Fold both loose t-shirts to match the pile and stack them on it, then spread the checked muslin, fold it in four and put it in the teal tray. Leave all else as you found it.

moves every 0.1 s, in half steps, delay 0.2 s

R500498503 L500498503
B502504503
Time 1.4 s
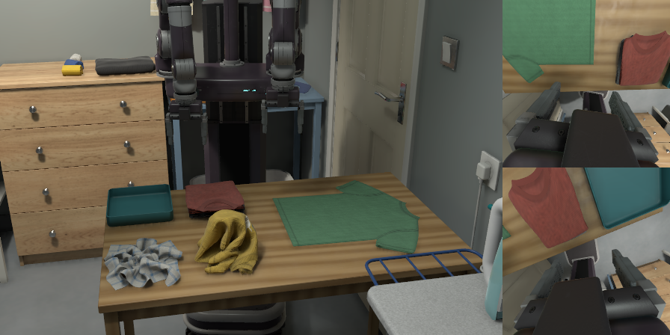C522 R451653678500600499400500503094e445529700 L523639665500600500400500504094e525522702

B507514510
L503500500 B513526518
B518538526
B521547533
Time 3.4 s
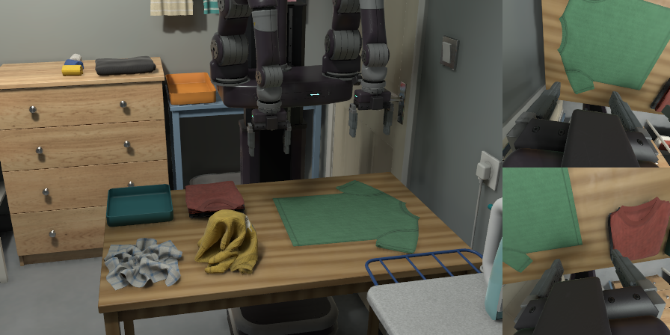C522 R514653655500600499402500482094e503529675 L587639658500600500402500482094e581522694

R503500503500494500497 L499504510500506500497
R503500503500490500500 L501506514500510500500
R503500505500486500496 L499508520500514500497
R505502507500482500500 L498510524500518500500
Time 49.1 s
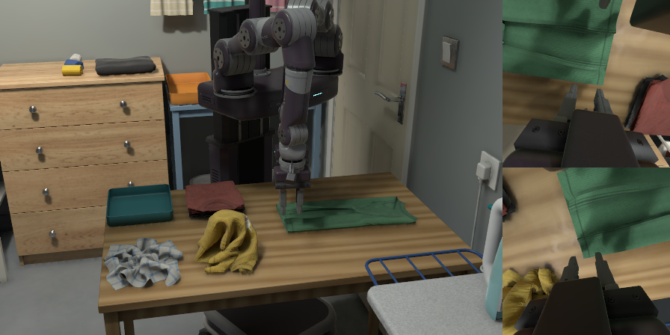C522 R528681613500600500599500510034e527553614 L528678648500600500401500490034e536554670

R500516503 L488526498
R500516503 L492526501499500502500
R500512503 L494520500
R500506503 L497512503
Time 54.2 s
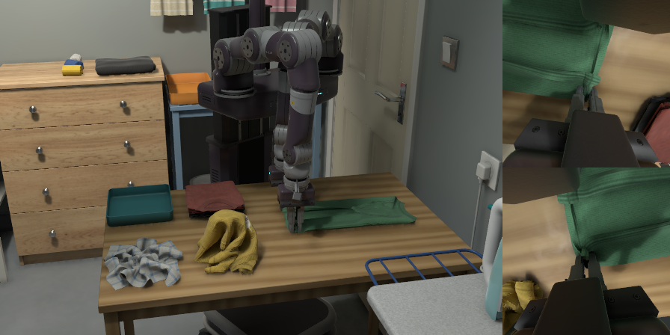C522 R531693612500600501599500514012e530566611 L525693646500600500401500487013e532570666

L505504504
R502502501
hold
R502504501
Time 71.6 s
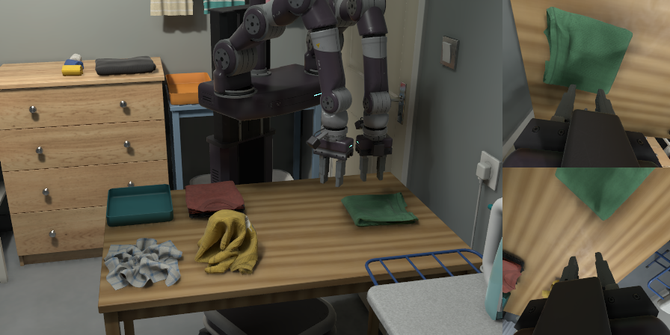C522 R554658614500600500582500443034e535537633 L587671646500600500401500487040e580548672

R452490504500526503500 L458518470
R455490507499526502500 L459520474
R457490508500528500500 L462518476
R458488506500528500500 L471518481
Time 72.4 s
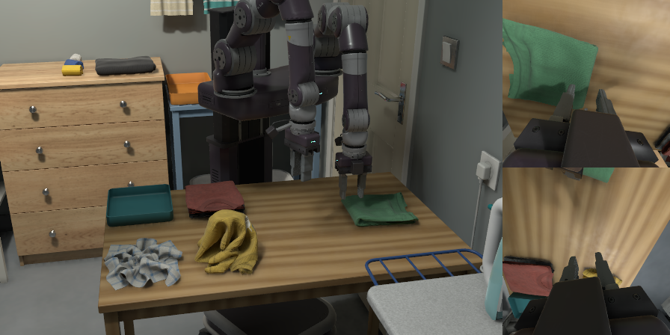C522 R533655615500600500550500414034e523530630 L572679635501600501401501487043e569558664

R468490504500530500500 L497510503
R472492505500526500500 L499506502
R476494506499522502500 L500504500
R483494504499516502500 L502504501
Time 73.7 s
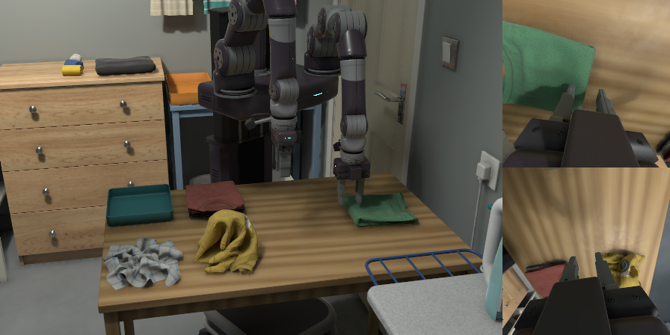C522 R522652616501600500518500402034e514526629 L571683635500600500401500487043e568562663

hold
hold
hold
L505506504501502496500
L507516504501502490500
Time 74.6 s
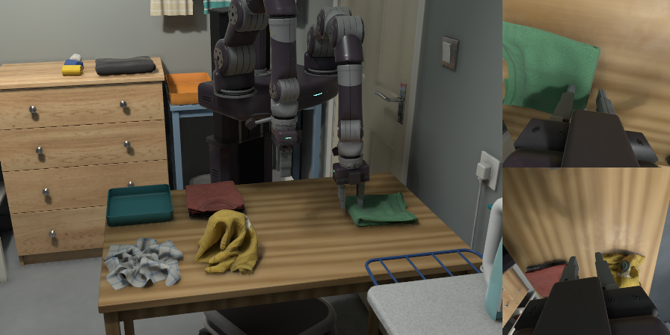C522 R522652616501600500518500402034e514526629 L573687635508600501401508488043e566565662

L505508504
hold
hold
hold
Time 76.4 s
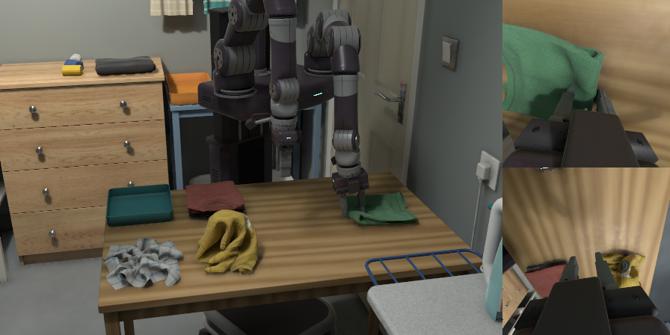C522 R522652616501600500518500402034e515526629 L575693635515599502402515489043e564572661

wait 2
L505504504500500500495
L507502504
L509502505500500500492
L509502505
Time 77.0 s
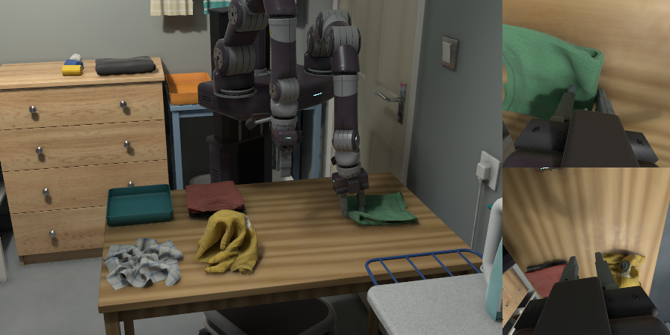C522 R522652616501600500518500402034e515526629 L575693635515599501402515489038e565572661

L506502505500500500497
L505502504
L505502504502498501494
L506502505
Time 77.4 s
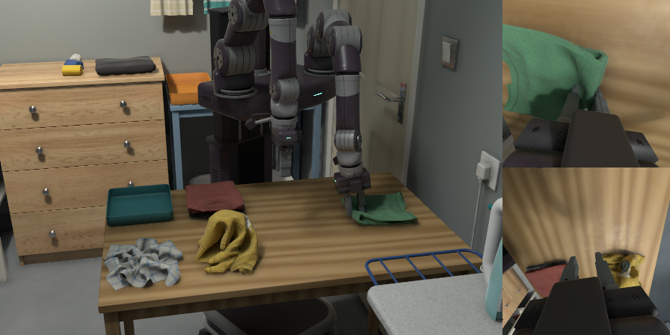C522 R522652616501600500518500402034e515526629 L576693635516599501402516490027e565572662

L506504505500500500494
L505502504
L505502504499500502494
L506504505
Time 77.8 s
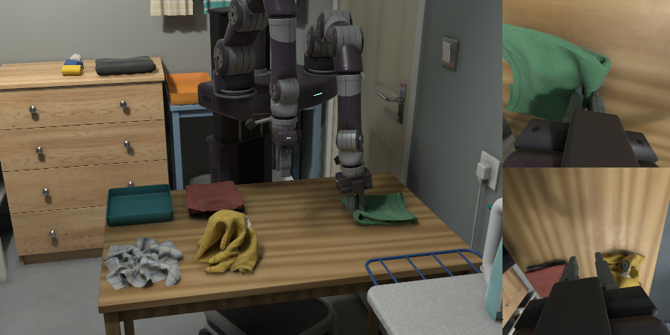C522 R522652616501600500518500402034e515526629 L578693635516599502402516489017e566572661

L503502505500500500494
L503502505500500500494
hold
L502504504
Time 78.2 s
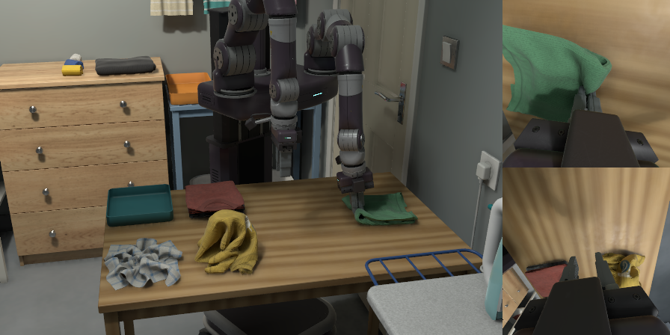C522 R522652616501600500518500402034e515526629 L578692635515599501402516489007e567571662

hold
hold
L502502504
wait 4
L500504503
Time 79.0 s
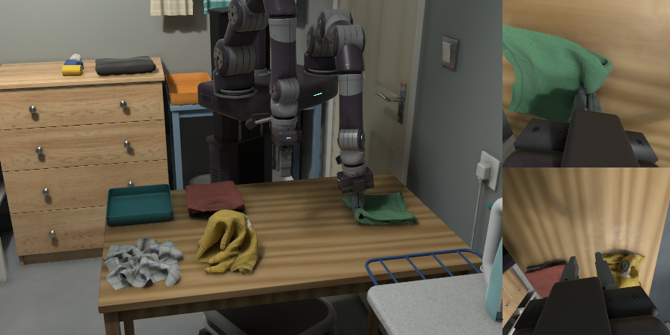C522 R522652616501600500518500402034e515526629 L578692635515599501402515489007e567571662

hold
hold
hold
hold
hold
L502502504
hold
hold
hold
L502504504
hold
hold
hold
hold
hold
hold
hold
L500502503
hold
L502504504
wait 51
L502494504
L502486504
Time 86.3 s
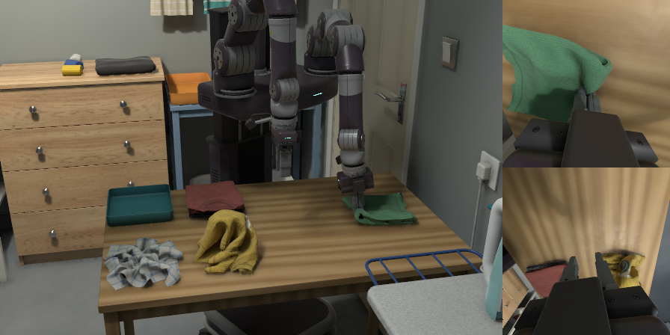C522 R522652616501600500518500402034e515526629 L578692636515599501402515489007e567571662

L503476503
L503464503500500500490
L506456502
L509452502
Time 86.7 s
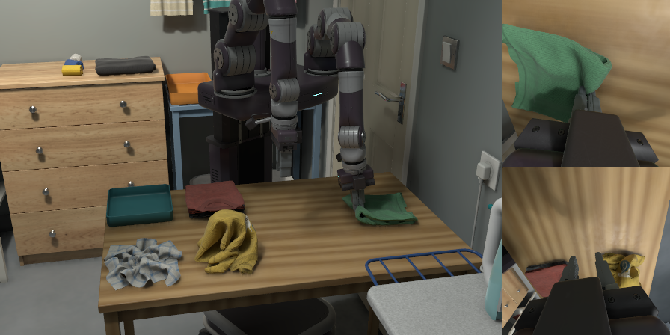C522 R522652616501600500518500402034e515526629 L579689636515599501402515489006e567569662

L512450505500500503500
L515448504500500506500
L520450504501500508500
L525452505501500511500
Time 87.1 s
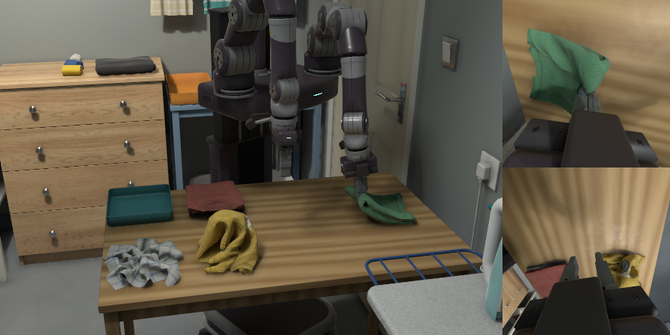C522 R522652616501600500518500402034e514526629 L581679636514599501402514489005e569559665

L529452506500500513500
L532452506498500512500
L530452507499500510500
L529450506499500510500
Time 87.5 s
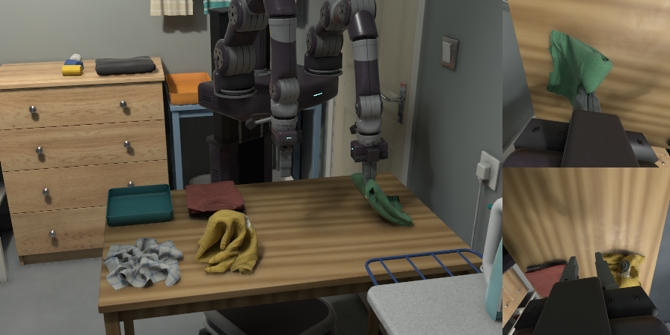C522 R522652616501600500518500402034e514526629 L586668636506600501401506489005e575550669

L528450508
L528448508
L528448508
L523448506
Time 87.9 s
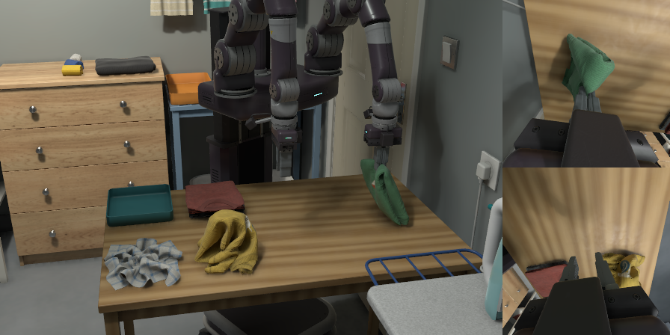C522 R522652616501600500518500402034e514526629 L593657637500600500401500489005e581542674

L515450504
L505452504
L495458506
L489464507
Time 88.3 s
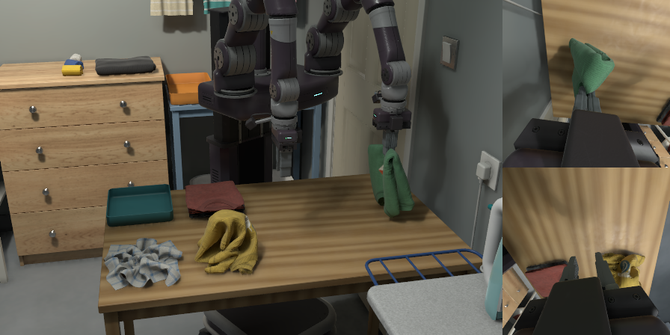C522 R522652616500600500518500402034e514526629 L598646638500600500401500489005e582535680

L488474505
L489482504
L495490503
hold
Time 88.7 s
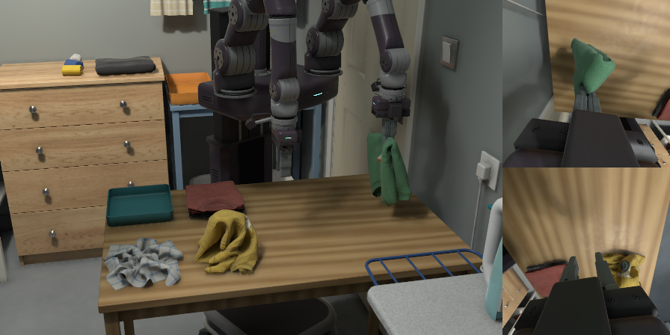C522 R522652616501600500518500402034e514526629 L596638639500600500401500489005e580530683

hold
hold
hold
hold
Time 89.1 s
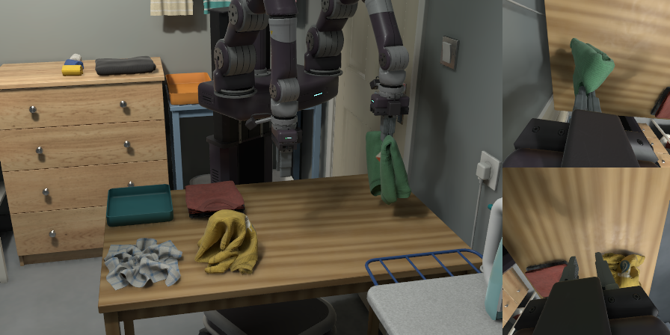C522 R522652616500600500518500402034e514526629 L595637639500600501401500489005e579529684

hold
hold
hold
hold
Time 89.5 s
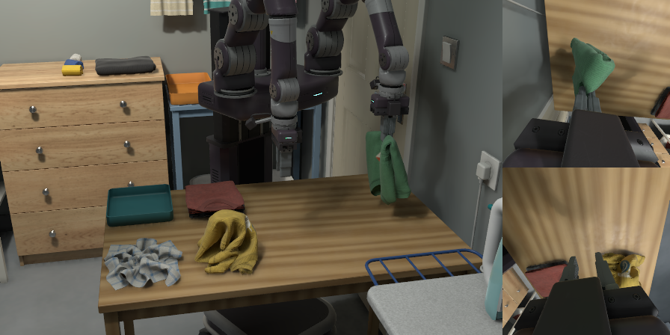C522 R522652616501600500518500402034e514526629 L595637639500600501401500489005e579529684

hold
hold
hold
hold
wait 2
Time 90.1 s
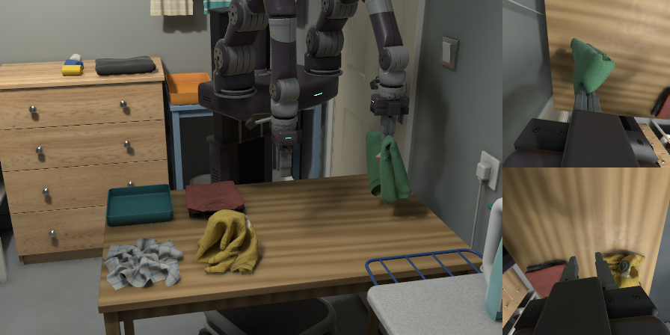C522 R522652616501600500518500402034e514526629 L595637639500600501401500489005e579529684

L499496502500496500500
L499496502500492500500
L500496500500490500500
L500494500500488500500
L500494500500484500500
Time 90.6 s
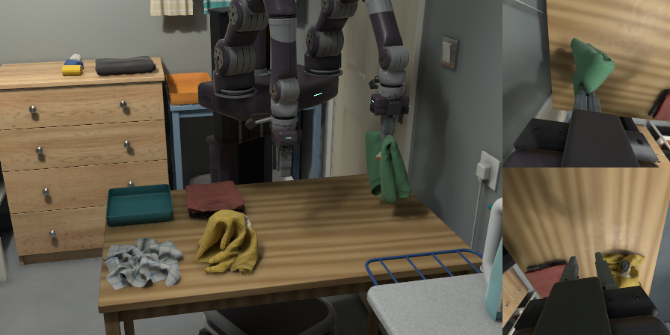C522 R522652616501600500518500402034e514526629 L595637639500600501401500485005e579529684

L500492500500480500500
L500492497500476500500
L500492497498474499500
L498492499498472499500
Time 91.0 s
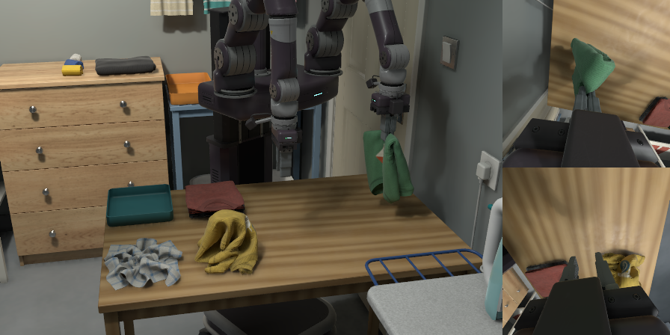C522 R522652616501600500518500402034e514526629 L595636638500600501404500472005e579529684

L498492499500472500500
L500490497499470502500
L500490497499468502500
L500490497500468500500
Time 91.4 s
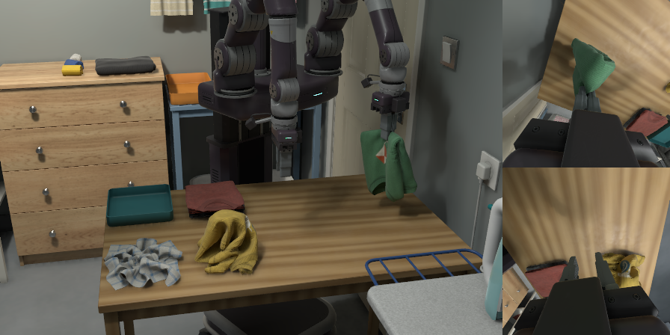C522 R522652616501600500518500402034e514526629 L595634637500600501412500452005e579529684

L498492496500466500500
L498492496500466500500
L500492497498468499500
L500492497498468499500
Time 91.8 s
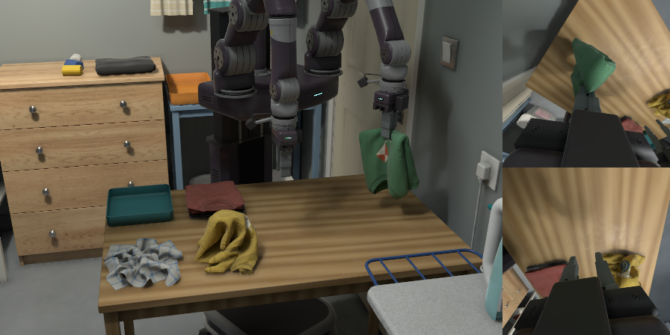C522 R522652616501600500518500402034e514526629 L595633636500600500428500431005e579528684

L498490496500468500500
L498492496500468500500
L500492497500466500500
L498492499500466500500
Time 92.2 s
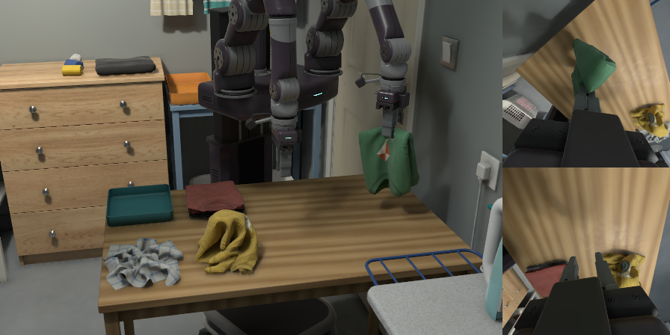C522 R522652616501600500518500402034e514526629 L595631635500600500447500415005e578528684

L498494499500468500500
L497494497500468500500
L497494497500466500500
L498494499498466499500
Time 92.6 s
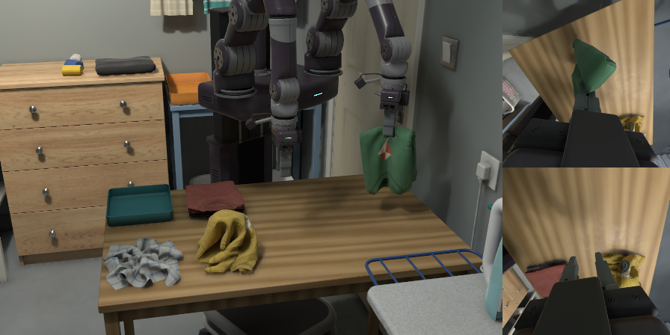C522 R522652616501600500518500402034e514526629 L595630634500600500470500405005e578528684

L500494497498468499500
L497492497500468500500
L497494497500468500500
L497494497500468500500
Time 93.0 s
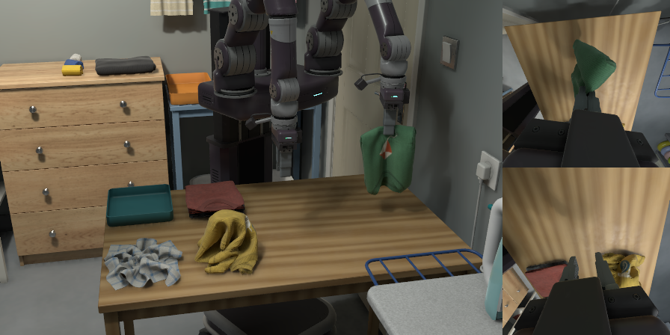C522 R522652616501600500518500402034e514526629 L594629633500600500496500400005e578528684

L497494497500468500500
L497494497500468500500
L497496497500468500500
L496496499498468499500
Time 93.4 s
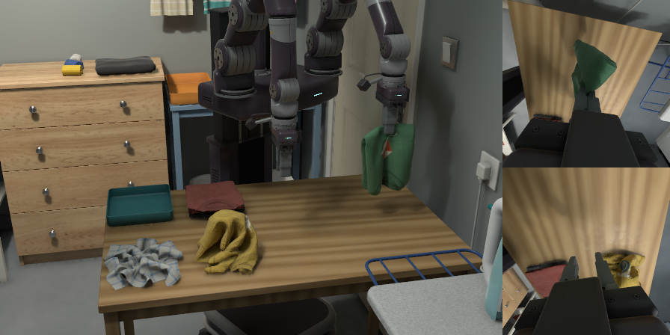C522 R522652616501600500518500402034e514526629 L594628631500600500521500402005e577528684

L496494499498470499500
L497494500500472500500
L498496499499474502500
L498498499499476502500
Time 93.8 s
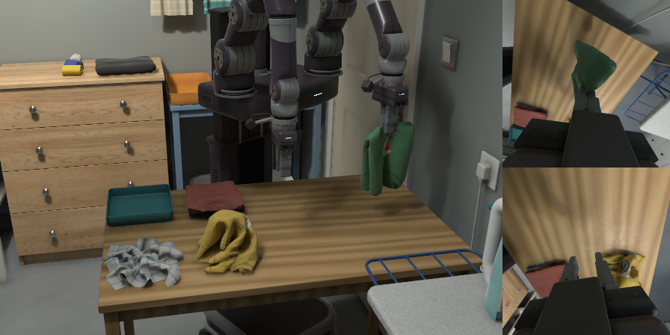C522 R522652616501600500518500402034e514526629 L593627630500600500543500410005e577528684

L497498500500478500500
L497496500500482500500
L497496500500486500500
L499498502500488500500
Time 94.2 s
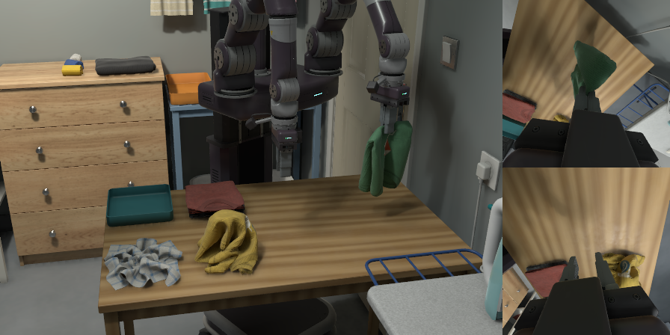C522 R522652616500600500518500402034e514526629 L593627630500600500559500419005e577528683

L499498502500492500500
hold
hold
hold
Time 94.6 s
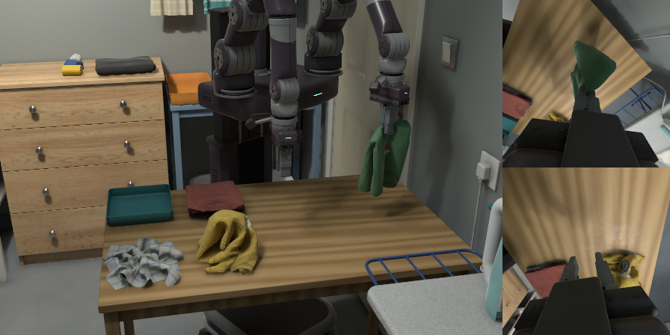C522 R522652616501600500518500402034e514526629 L592627629500600500564500423005e576528683

B496497496
B488492485
R495498503500502500500 B478485473
L488494505500498497500 B469479462
B460474452
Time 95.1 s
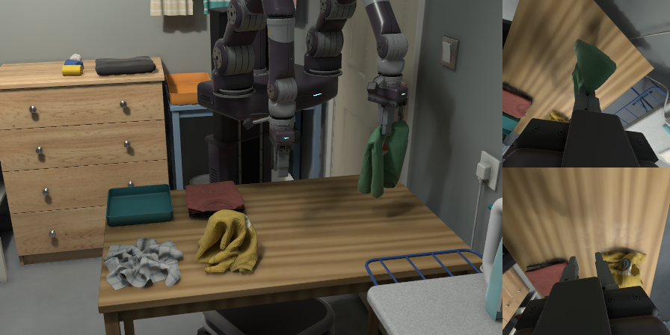C522 R519652617500600500516500401034e510526630 L589627628499600500563501422005e573528683

R493498502 B454471444
B449468438
B447467435
B446467435
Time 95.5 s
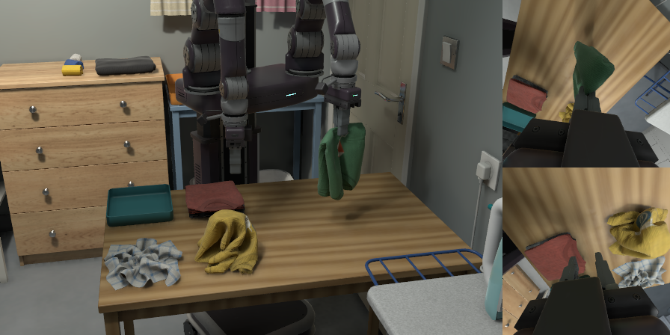C522 R484652624500600500501500400034e478526638 L555627626500600500552500414005e548528682

L503498503 B448468437
B451470441
B457473447
B464477456
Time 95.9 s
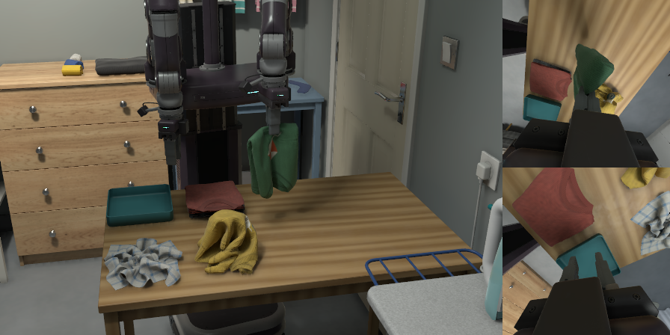C522 R439652642500600500481500402034e437526657 L509627629501600500534500406005e514528685

B473482466
B482488478
B492494490
hold
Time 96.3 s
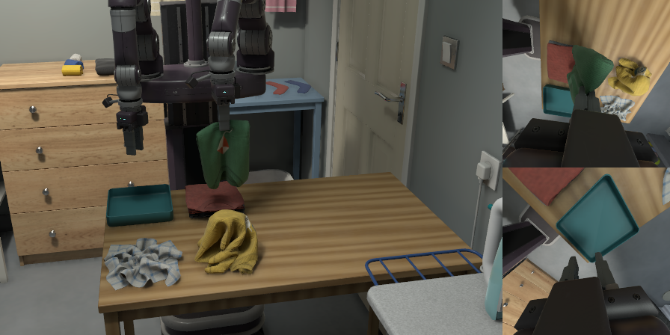C522 R411652660501600500467500405034e411526674 L478627638501600500520500402005e491528692

L505502497502502501500
hold
hold
hold
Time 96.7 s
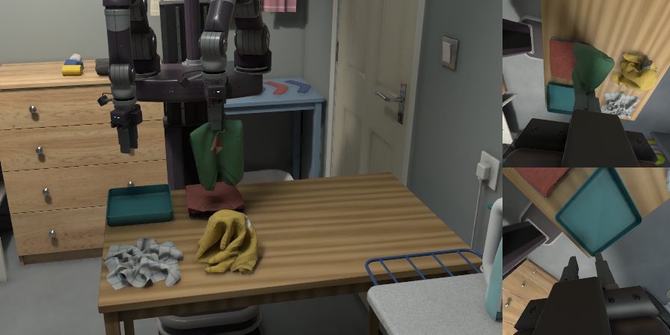C522 R408652662500600500466500406034e408526677 L475627638500600500518500402005e488529693

hold
hold
hold
hold
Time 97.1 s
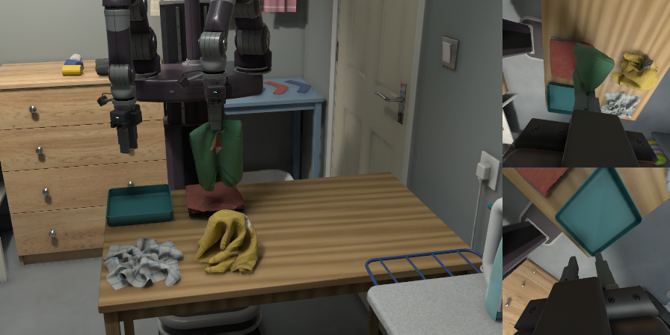C522 R408652662500600500466500406034e408526677 L475627638500600500518500402005e488528693

hold
hold
hold
hold
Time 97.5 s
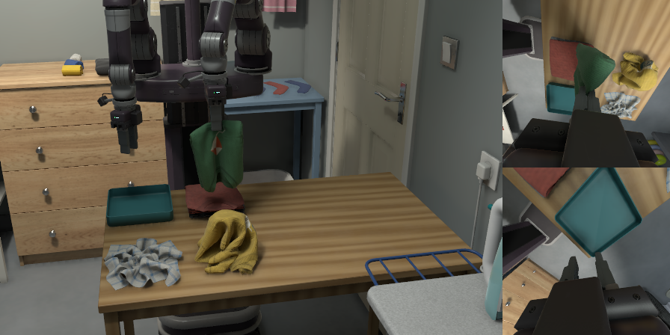C522 R408652662500600500466500406034e408526677 L475627638500600500518500402005e488529693

hold
hold
hold
hold
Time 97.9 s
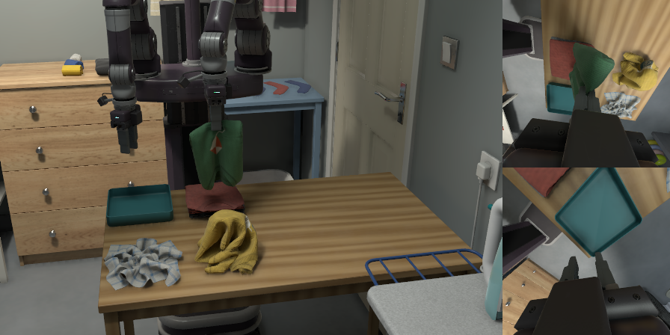C522 R408652662500600500466500406034e408526677 L475627638500600500518500402005e488529693

hold
hold
hold
hold
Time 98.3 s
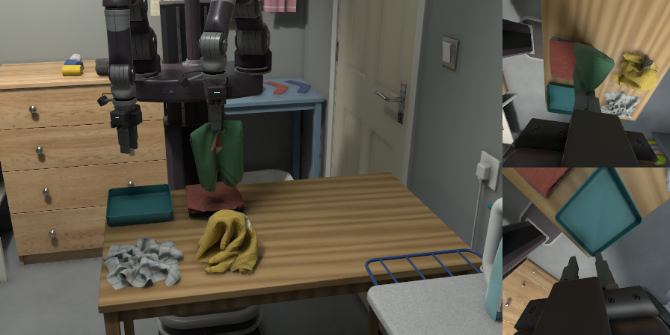C522 R408652662500600500466500406034e408526677 L475627638500600500518500402005e488529693

hold
hold
hold
hold
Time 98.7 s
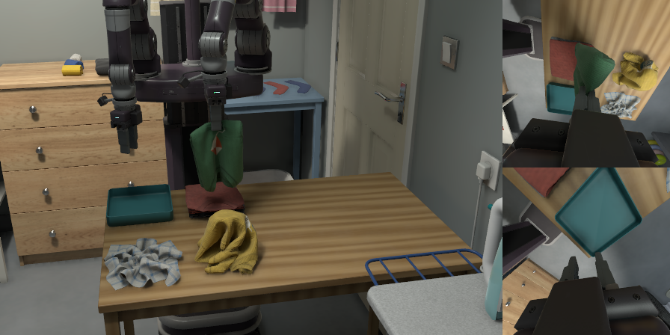C522 R408652662500600500466500406034e408526677 L475627638500600500518500402005e488529693

hold
hold
hold
hold
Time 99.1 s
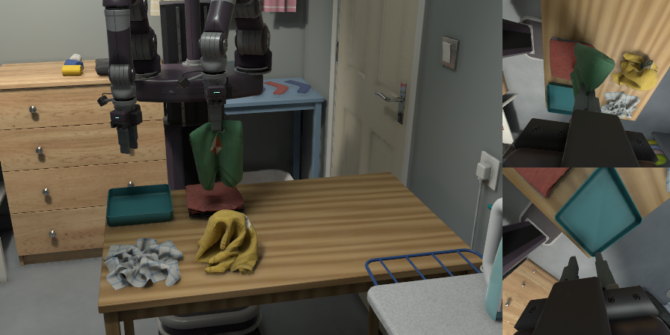C522 R408652662500600500466500406034e408526677 L475627638500600500518500402005e488529693

hold
hold
hold
hold
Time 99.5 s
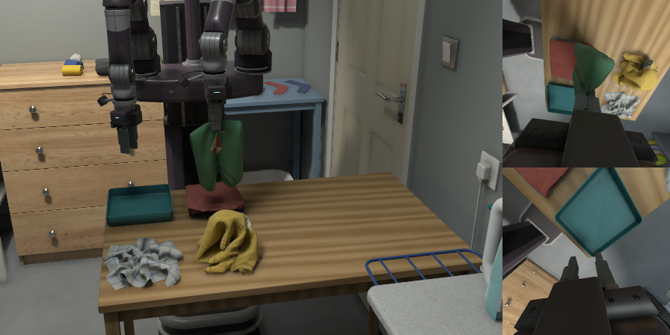C522 R408652662500600500466500406034e408526677 L475627638500600500518500402005e488529693

hold
hold
hold
hold
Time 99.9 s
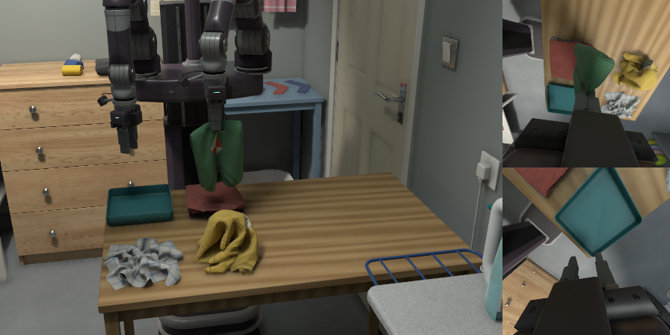C522 R408652662500600500466500406034e408526677 L475627638500600500518500402005e488529693

hold
hold
L500500506496500502500
L501500508490500502500
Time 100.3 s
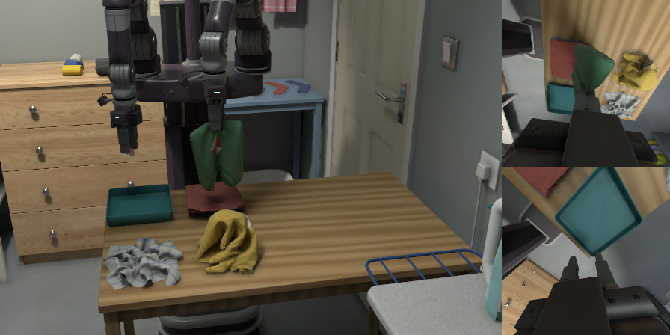C522 R408652662500600500466500406034e408526677 L475627638500600500518500402005e488529693

L501502514483500504500
L499504517478500505500
L499508520474500507500
Re499500502 L499508520471500507500e504474527
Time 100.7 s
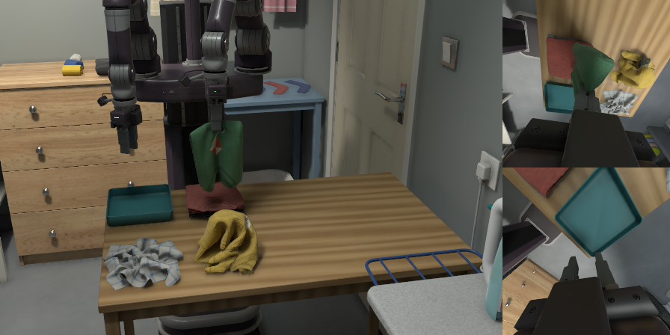C522 R408652662500600500466500406034e408526677 L475628639498600493518494402005e489526696

L499508520471500507500
L498512522469500508500
L496514523468500510500
L499512523468500507500
